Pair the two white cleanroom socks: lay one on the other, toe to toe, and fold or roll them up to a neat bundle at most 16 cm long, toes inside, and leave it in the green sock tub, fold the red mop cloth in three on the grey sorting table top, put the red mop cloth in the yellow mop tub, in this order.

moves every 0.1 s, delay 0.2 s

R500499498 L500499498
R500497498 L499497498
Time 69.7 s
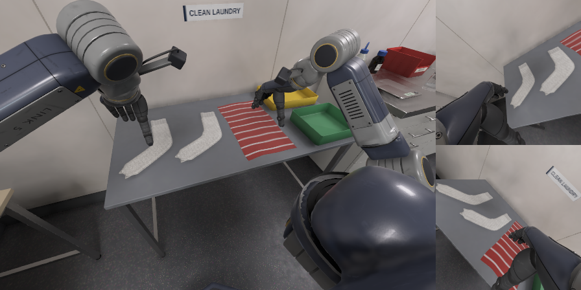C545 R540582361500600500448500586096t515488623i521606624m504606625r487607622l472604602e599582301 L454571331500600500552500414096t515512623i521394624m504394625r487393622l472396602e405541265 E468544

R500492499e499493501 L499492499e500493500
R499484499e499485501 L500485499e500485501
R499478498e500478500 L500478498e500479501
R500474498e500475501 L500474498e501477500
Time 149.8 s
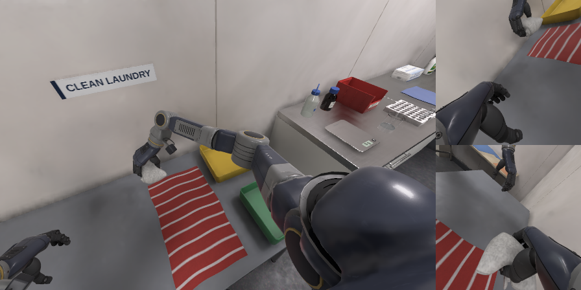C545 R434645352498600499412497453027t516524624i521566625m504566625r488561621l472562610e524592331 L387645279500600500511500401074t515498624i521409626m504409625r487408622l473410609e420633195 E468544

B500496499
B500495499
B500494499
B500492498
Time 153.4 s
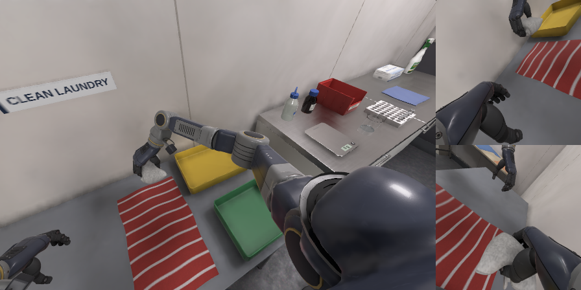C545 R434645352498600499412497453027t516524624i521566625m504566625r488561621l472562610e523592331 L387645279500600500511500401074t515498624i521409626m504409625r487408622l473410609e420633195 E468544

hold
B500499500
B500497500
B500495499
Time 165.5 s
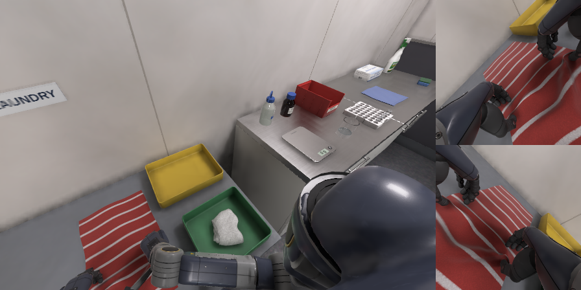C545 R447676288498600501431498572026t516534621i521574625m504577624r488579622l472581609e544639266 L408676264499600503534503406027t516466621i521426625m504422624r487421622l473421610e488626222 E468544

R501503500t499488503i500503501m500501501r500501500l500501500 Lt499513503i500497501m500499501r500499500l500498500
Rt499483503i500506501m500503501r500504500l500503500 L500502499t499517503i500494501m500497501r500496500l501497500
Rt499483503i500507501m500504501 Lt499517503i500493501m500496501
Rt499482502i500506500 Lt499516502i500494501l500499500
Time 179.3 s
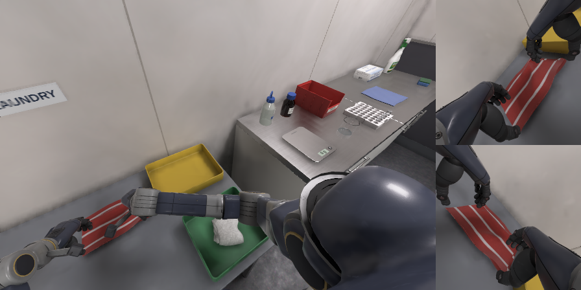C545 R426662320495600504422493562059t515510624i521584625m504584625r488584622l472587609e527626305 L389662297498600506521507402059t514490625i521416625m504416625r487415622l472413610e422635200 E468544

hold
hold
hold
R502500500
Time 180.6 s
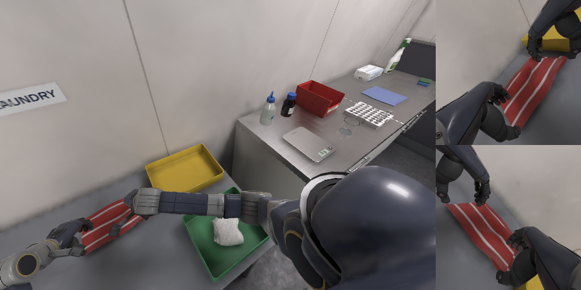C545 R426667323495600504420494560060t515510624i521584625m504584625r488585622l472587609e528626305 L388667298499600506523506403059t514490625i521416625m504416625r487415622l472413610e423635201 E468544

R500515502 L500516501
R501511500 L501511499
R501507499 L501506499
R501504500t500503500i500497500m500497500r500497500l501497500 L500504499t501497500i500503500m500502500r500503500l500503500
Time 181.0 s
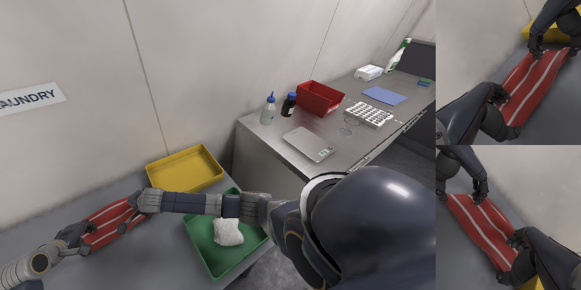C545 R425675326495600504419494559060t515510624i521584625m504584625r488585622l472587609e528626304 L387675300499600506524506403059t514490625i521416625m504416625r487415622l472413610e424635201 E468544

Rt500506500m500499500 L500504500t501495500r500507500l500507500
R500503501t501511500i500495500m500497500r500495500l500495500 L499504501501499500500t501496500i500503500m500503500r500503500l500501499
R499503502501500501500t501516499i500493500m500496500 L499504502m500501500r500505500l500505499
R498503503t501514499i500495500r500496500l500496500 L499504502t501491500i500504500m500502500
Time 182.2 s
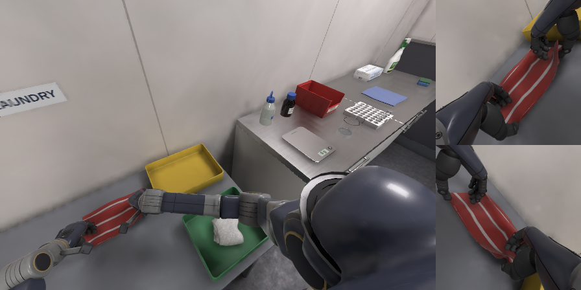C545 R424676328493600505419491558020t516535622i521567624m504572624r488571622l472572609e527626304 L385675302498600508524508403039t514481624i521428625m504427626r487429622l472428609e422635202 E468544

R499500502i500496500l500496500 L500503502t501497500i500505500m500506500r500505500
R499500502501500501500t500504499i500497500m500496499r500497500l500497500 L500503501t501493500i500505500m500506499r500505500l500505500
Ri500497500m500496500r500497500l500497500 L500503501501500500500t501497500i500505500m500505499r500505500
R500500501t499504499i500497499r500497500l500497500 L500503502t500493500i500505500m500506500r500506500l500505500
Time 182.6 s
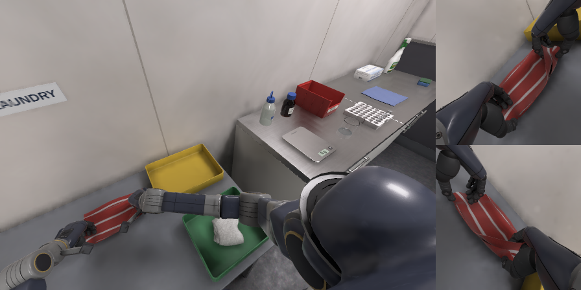C545 R423676329492599506419490558010t517539621i521561624m504567624r488564621l472566609e527626304 L384675303497600509524510403024t514474624i521435625m504435626r487436622l472434609e422635202 E468544

R499500502m500497499 L500503502501500500500t500492500i500505500l500504500
R499500502501500501500t499504499i500497499m500497499r500498500l500498500 L499503501t500496500i500505500m500505500r500506500l500505500
R499500502 L499503501501500500500t500495500i500506500m500506499r500506500l501505500
Rt500503499m500498500 L500503501501500500500t500501500i500506500m500507499r500506500l501505500
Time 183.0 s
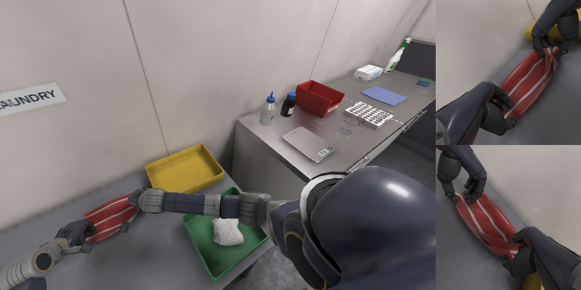C545 R423676330491599507419489558006t517541621i521559623m504564624r488562622l472563609e527626304 L384675304497599510524511404015t515470624i521439626m504440626r487441622l472439609e422635202 E468544

R500500501t500504499i500497500m500498500r500498500l500499500 L500503500i500507499m500507499r500506500l500505500
Li500507499m501506499r500506500l500505500
Rm500498500l500499500 Li500507499m501507499l500505500
Rt499505499i499496499m500497500r500498500l501498500 Ll500505500
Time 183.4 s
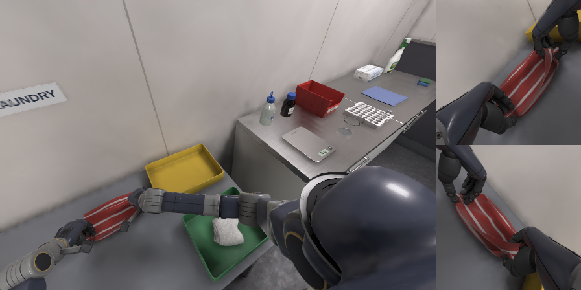C545 R422676330490599507419488558004t517542621i521559624m504562624r488560622l472562609e527626304 L384675304497599512524512404009t516470625i521446626m503445626r487449622l472446609e422635202 E468544

Li500504499m500506500
Rt499506498 L501503499t500493499i499503499m500501499
R501499500i500495499m500496499r500498500l500499500 L501502499t501486497i499506498m500503498
R501497500t500507498l500499500 L501500499t501480494i499508496m500504497
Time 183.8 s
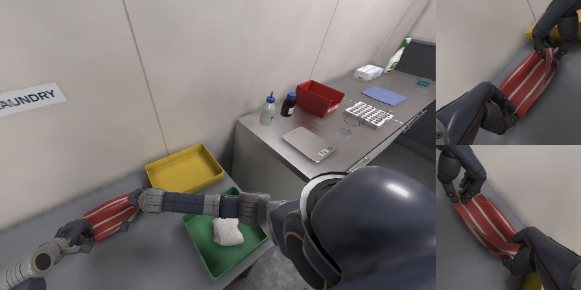C545 R422676330490599507419488558003t517542622i520558624m504562625r488558622l473560609e527626304 L384675304497599512524512404004t515470625i521452625m504451626r487453622l472451609e422635202 E468544

R500494501e500497505 L500496500e494498499
R499489502r500498499l500499500e498495507 L499491502i499507497
R497482504t499508497i500494498m501497499l500498500e496493509 L497483504
R495476507m501496499 L496476506
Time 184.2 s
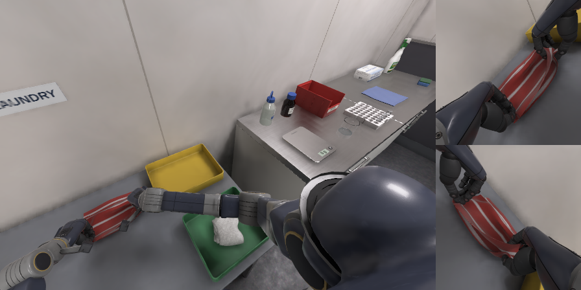C545 R422675330490599507419488558003t517542622i521558625m504560625r487558622l473559609e527626305 L384675304497599512524512404000t515461623i521455624m504451625r487453622l472451609e421634202 E468544

R494471509r500498500 L494471509
R493467510499500499500 L493467511499500500500
R492465511 L492465512
R491464513 L491464513
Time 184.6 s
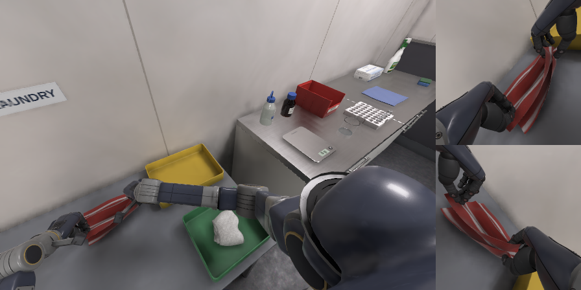C545 R421666333491599507420488558002t517542622i521558625m504560625r487557622l473557609e526622309 L382665307497599511524512404000t515460623i521453625m503451625r487453622l472451609e414632204 E468544

R491463514e486478517 L491463514499500499500
R490463514499500499500 L491463514
R491464515 L490464514e473476518
R491467513i499493498 L491467514
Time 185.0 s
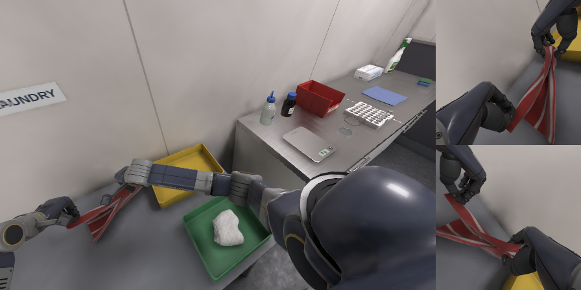C545 R417650339492599506419489558002t517542622i521558625m504560625r487556622l473557609e520614316 L378650313498600510525510404000t515460622i521453625m503451625r487453622l472451609e403624210 E468544

R494475509500500500500 L494475510499500500500
R497485505 L498485505
R500493502t500509497 L500493502
Rl500499500
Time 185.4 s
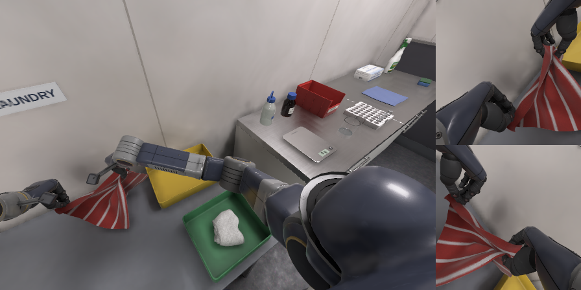C545 R413636345493600505419491558002t517542622i520558625m504559625r487556622l473557609e514605321 L374636319498600508524508403000t514460622i521453625m503451625r487453622l472451609e393615218 E468544

Rr500498499
Rm500496499 Lt502490497m501505498
hold
L501499499
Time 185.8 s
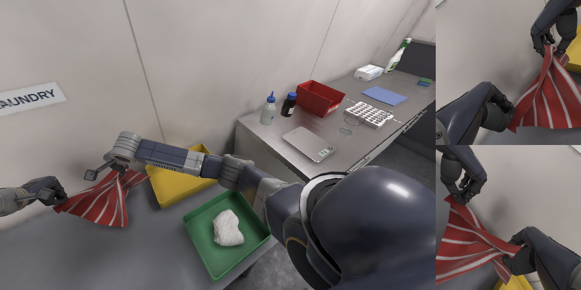C545 R412635345493600505419491558002t517542622i520558625m504559625r487556622l473556609e514605321 L374635319498600508525508403000t514460622i521453625m503451625r487453622l472451609e393615218 E468544

L500500499t502489496
Ri500492498
Li499509496
Rt500510496
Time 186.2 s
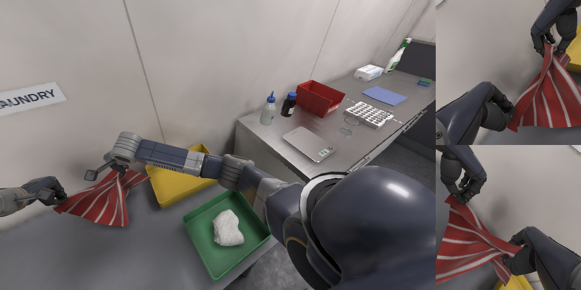C545 R412635345493600505419491558002t517542622i520558625m504559625r487556622l473556609e514605321 L373635319498600508525508403000t514460623i521453625m504450626r487453622l472451609e393615218 E468544

Rr501498500l500499500 Lm501506497
Rm500496498
hold
hold
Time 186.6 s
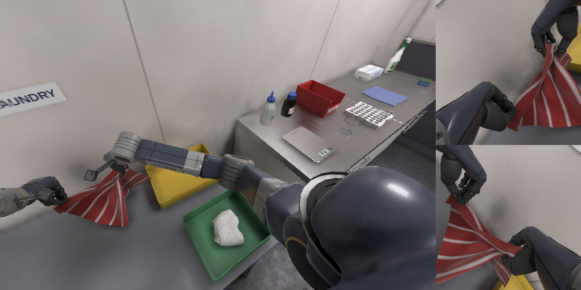C545 R412635345493600505419491558002t517541623i521557625m504558625r487555622l473556609e514605321 L373635319498600508525508403000t515460623i523453624m504450626r487453622l472451609e393615218 E468544

Rm500496499
Lm500506497
hold
Ri500492497r500498499
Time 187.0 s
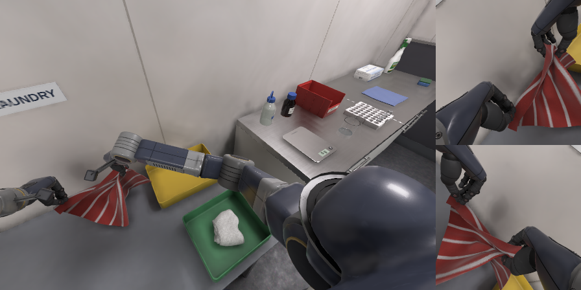C545 R412635345493600505419491558002t517541623i521557625m504558625r488555622l473555609e514605321 L373635319498600508525508403000t514459622i523454624m505451626r487453622l472451609e393615218 E468544

hold
hold
hold
Lt503490497
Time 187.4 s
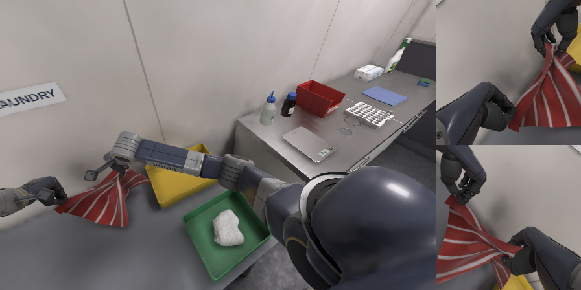C545 R412635345493600505419491558002t517541623i521557625m504558625r488555622l473555609e514605321 L373635319498600508525508403000t514459622i522454624m504451626r487453622l472451609e393615218 E468544

hold
hold
Li498504498m500501498r500496500l500496500
Lt503490496
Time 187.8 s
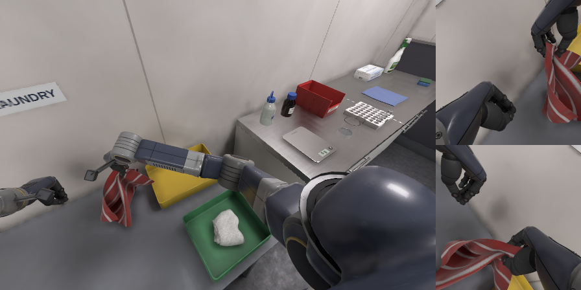C545 R412635345493600505419491558002t517541623i521557625m504558625r488554622l473555609e514605321 L373635319498600508525508403000t514458622i523454624m504453625r487453622l472451609e393615218 E468544

Lt503491497
Lt502501500i499501499m500500499
Lt501503501i499500500m500499500
hold
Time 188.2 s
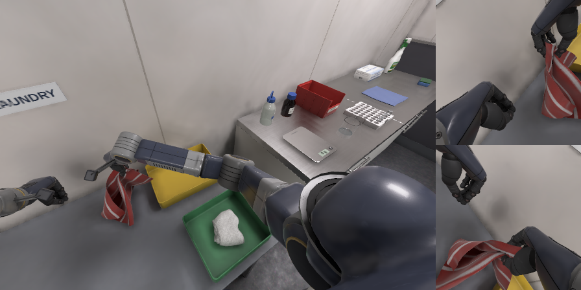C545 R412635345493600505419491558002t517541623i521557625m504558625r488554622l473555609e514605321 L373635319498600508525508403000t514457622i522451625m504451625r487449622l472448609e393615218 E468544

hold
Lm500501500
hold
hold
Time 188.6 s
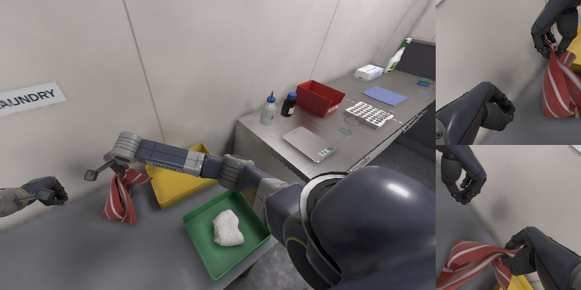C545 R412635345493600505419491558002t517541623i521557625m504558625r488554622l473555609e514605321 L373635319498600508525508403000t513460623i521450625m504450625r487449622l472447609e393615218 E468544

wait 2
Lt502500500i500502499
hold
R500496498 L501499496500501500500i500501500m500499500l500499500
R499491496 L499499490t502500501i500498500m500498500r500498500l500498500
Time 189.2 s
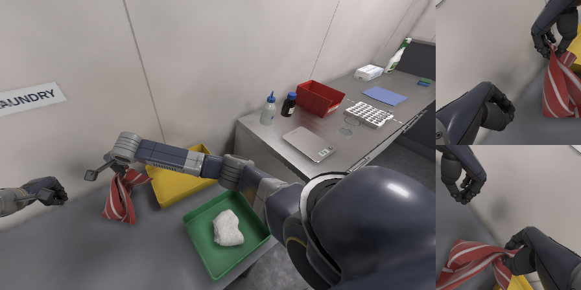C545 R412635345493600505419491558002t517541623i521557625m504558625r488554622l473555609e514605321 L373635319498600508525508403000t513460623i521451625m504450625r487449622l472447609e393615218 E468544

R498481493 L497499479500502500500t501507501i500490500m500490500r501493499l500492500
R496472489 L495499468499504500500t501506501i500492500r500492500l501494500
R493466485 L494499461498505500500t501507500i500489500m500490500r500490500l501491500
R492465483e484480504 L493500459498505500500t500507501i500490500m500492501r500494500l500493500
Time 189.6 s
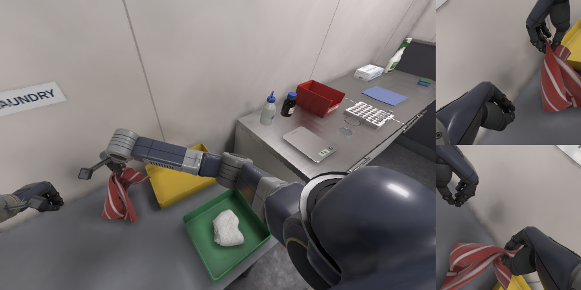C545 R411628343493600506419491558002t517541623i521557625m504558625r488554622l473555609e512602321 L371635311498600508521508403006t515465624i521445626m504443625r488443621l472441609e394617212 E468544

R491470482 L491502458498505499500t500507501i500492500m500493501r500492500l500492500
R489478479500499500500 L490505459498505499500i500494499m500495500r500494500l500494500e506503475
R487485476 L489507460498505500500t500506500i500494500m500494500r500492500l500492500
R485490474500498500500 L487508460498505500500t500502500i500497500m500498500r500498500l500497500
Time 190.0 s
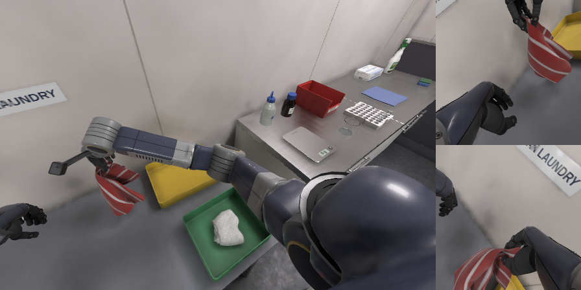C545 R406616335493600506419491558002t517541623i521557625m504558625r488554622l473555609e505595322 L367637293499600505514505401023t515472625i521434625m504434626r487434622l473432609e398620200 E468544

R484493473500498500500 L487509460498505500500t500505499i500495500m500495500r500495500l500495500
R484494473500498500500 L487510460498505500500t500500499i500499500m501500500r500501500l500501500
R485493473500498500500 L487510460498505500500t500504500i500496500m500496500r500496500l500496500
R485493473500498500500 L487509460498505499500t500501500i500499500m500499500r500499500l500499500
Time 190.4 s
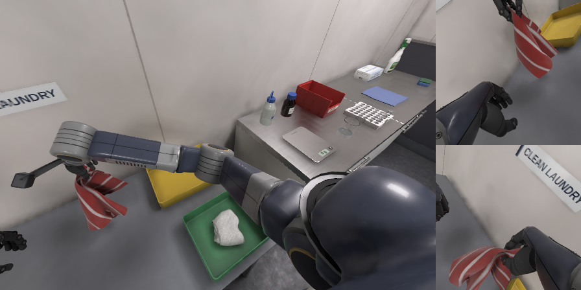C545 R399613325493600505418491556002t517541623i521557625m504558625r488554622l473555609e499593320 L362640278499600503507503400031t515476624i521430625m504430625r487429622l473427609e401621194 E468544

R485494473e483489490 L488509462499505499500t500504500i500497500m500496500r500496500l500496500
R486494474500498501500 L488508464499505500500t500501500i500501500m500499500r500499500l500499500
R489495480 L491507471498504500500t500503500i500498500m500498500r500498500l500498500e500496488
R493496487 L494504480e499495491
